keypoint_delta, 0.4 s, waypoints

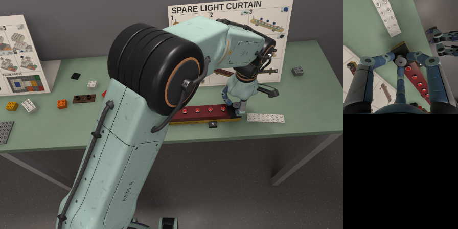R 175 651 432, 0 100 0, -86 0 -51, 33, tips 0 -24 147, 21 12 147, -21 12 147. Base. Camera 722, -6 85 53, 100 7 0

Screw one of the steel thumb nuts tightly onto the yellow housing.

R500500500492500494509500506t500505500i496498500m505497500 B500500500
